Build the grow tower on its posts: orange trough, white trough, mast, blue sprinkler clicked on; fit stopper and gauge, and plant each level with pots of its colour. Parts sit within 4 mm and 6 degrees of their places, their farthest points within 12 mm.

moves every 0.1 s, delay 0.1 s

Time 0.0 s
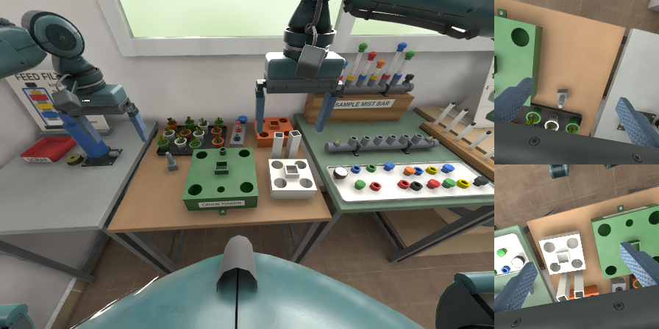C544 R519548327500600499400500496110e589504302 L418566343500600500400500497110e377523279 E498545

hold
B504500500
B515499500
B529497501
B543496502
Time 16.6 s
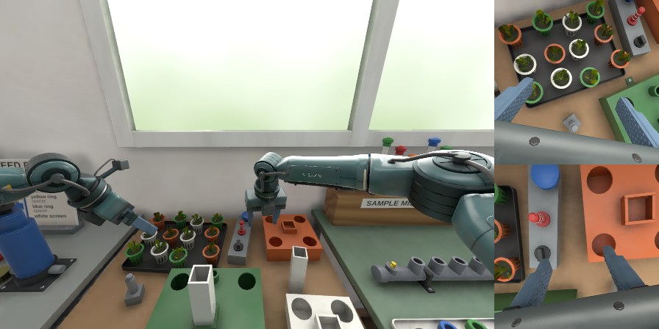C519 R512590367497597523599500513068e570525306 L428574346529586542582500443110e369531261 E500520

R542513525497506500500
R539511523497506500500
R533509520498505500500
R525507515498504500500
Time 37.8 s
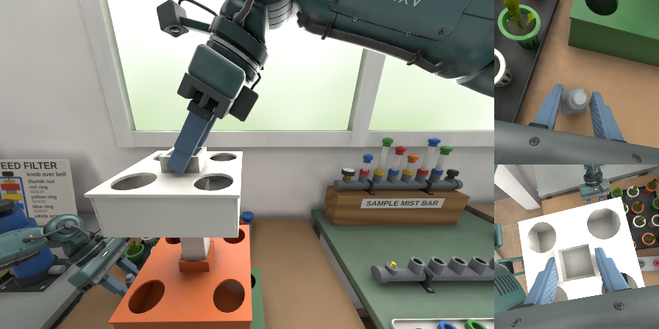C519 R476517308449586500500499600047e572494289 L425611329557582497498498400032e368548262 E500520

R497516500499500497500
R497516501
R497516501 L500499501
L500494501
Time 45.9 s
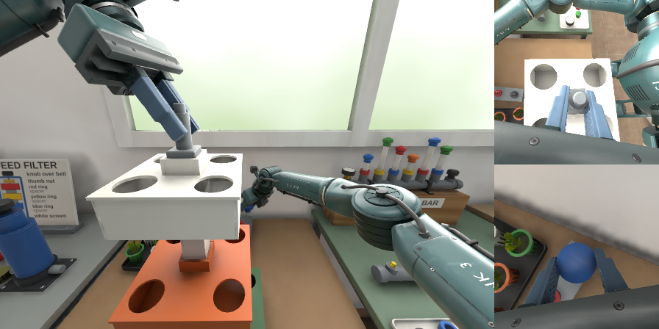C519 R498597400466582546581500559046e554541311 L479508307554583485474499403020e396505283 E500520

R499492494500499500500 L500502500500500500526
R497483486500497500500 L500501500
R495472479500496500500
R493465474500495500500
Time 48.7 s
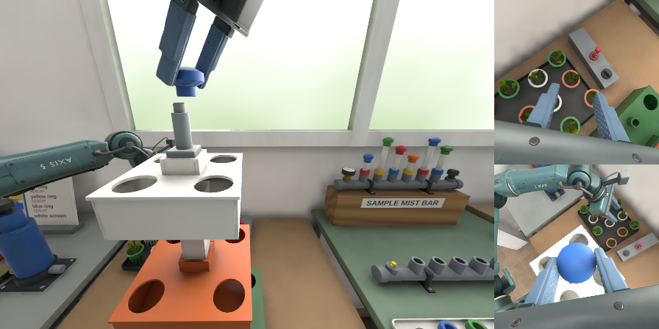C519 R476491312448582524542500591046e567483278 L454568368545582536563500422046e385528286 E500520

R499500489500499500500 L499538529500489500500
L499533525500490501500
L499525520500492501500
L500517514500495500500
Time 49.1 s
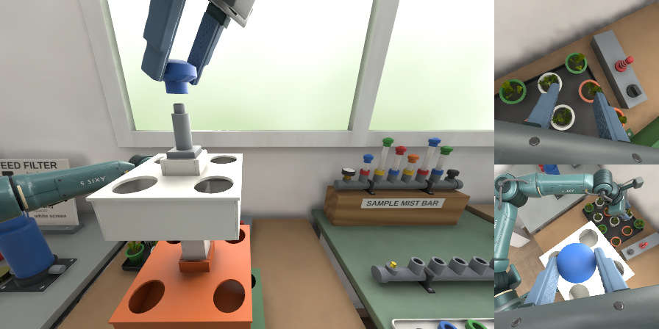C519 R476491308447582523541500591046e568481276 L454583380538582542574500433046e391533293 E500520

L499509507
L499502502500499500500
L500499500
hold
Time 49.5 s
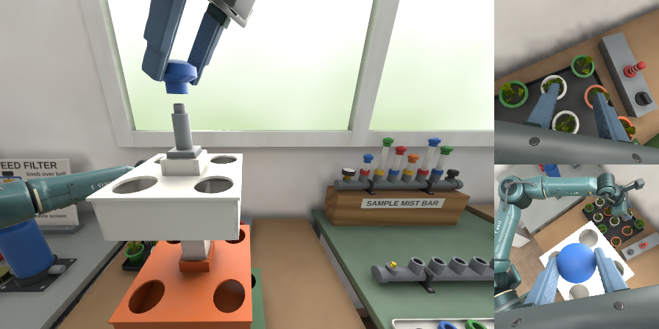C519 R476491308447582523540500591046e568481276 L454587383537582543577500436046e394534295 E500520

hold
hold
hold
L500499500
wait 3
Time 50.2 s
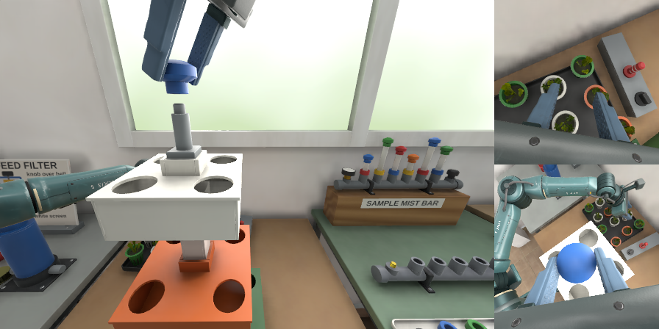C519 R476491308447582523541500591046e568481276 L454586383537582543577500436046e394534295 E500520

R500506500
R500512500
R500513501
R499512501
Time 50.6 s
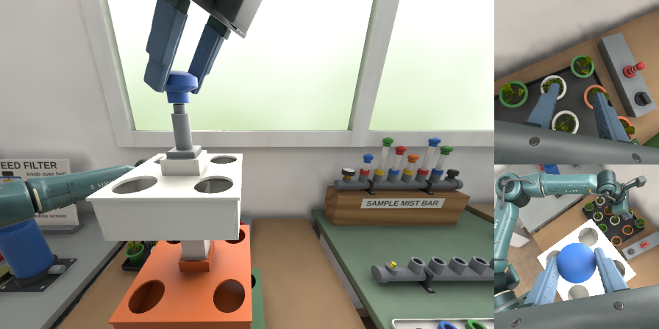C519 R476494308447582523541500591046e569482277 L454586383537582543577500436046e394534295 E500520

R498513501499500499500
R497512501499500498500
R497516502
R496520502498500496500
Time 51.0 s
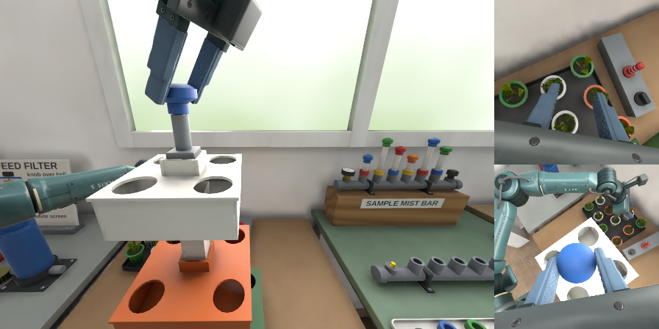C519 R475496309447581524541500591046e570483278 L454586383537582543577500436046e394534295 E500520

R497521503
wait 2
R497519502
R499511502498499497500
R501503501499499499500
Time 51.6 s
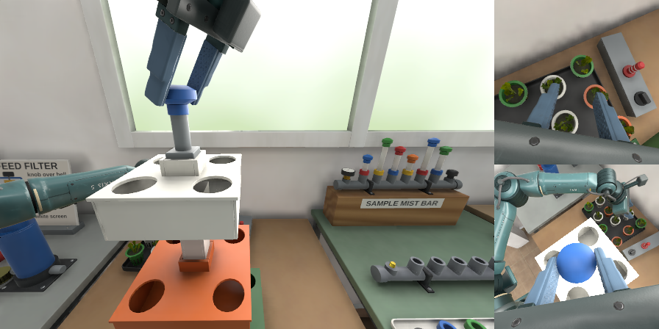C519 R475497309447581524541500591046e570483278 L454586383537582543577500436046e394534295 E500520

R501501500
R500501500
hold
hold
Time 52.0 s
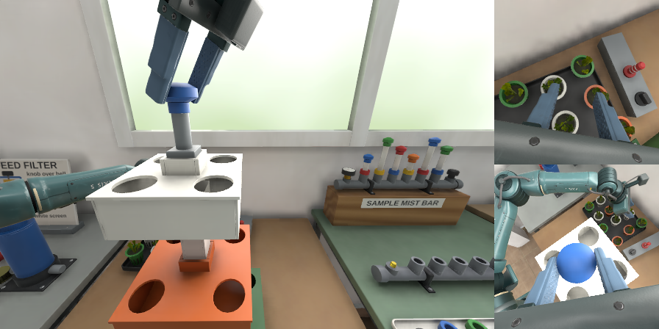C519 R475496308447582523540500592046e570483278 L454586383537582543577500436046e394534295 E500520

R500500500500500499520
hold
R500500500500500500500
hold
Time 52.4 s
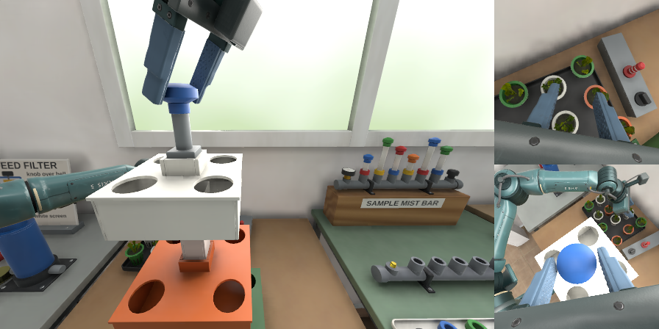C519 R475496308448582523540500592059e570483278 L454586383537582543577500436046e394534295 E500520

hold
R500499500
R503495498
R508489497
